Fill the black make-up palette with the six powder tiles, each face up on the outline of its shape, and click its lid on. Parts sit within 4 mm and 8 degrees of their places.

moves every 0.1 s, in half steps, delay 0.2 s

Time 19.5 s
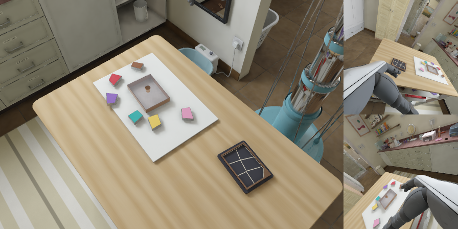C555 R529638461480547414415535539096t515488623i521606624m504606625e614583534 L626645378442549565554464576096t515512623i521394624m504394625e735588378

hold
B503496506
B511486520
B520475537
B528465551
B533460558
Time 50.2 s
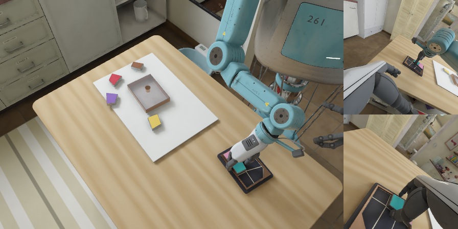C555 R551700341499600501405500469027t515518625i515576626m506544569e543659414 L614680367427549548533464587096t515512623i521394624m504394625e723653397

R502486501m500500503
R501472498
R500462500502500501500m500500501e489490488
R500454500
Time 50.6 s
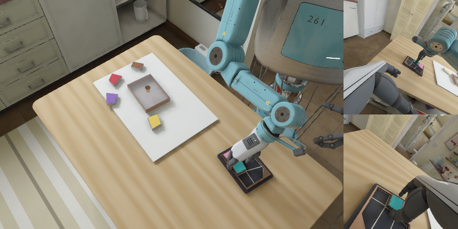C555 R552698341499600501405500469027t515518625i515576626m506544573e542659414 L614680367427549548533464587096t515512623i521394624m504394625e723653397

R501452498
R502452497500498500500e537512503
R501456498e566526513
R499472504e557520512
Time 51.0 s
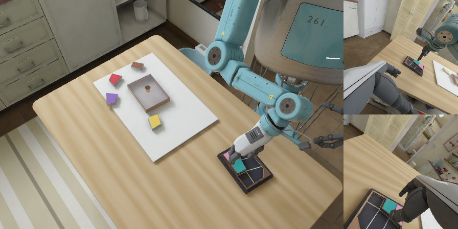C555 R552689341499600501405499468027t515518625i515576626m506544574e541657411 L614680367427549548533464587096t515512623i521394624m504394625e723654397

R498484503e533508505
R497492501e516504501
hold
hold
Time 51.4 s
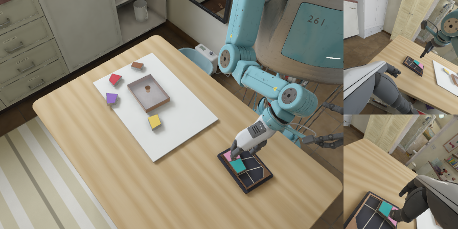C555 R552683341499600501405500468027t515518625i515576626m506544574e551660413 L614680367427549548533464587096t515512623i521394624m504394625e723653397

hold
B502504497
R500500500500502500500 B508514487
B516528475
B521538466
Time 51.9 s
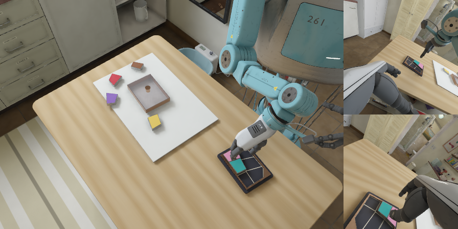C555 R551683341499600501405499469027t515518625i515576626m506544574e554661412 L614680366427549548533464587096t515512623i521394624m504394625e725653394

B523541463
B521536467
B514525477
B506511490
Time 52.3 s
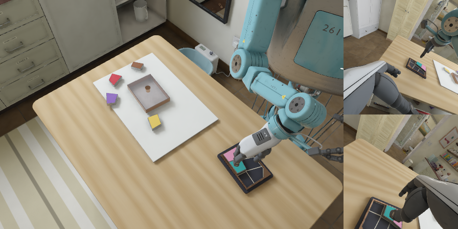C555 R554683334499600501402499479027t515518625i515576626m506544574e563661405 L619680353432549555542464583096t515512623i521394624m504394625e731653368

hold
hold
hold
hold
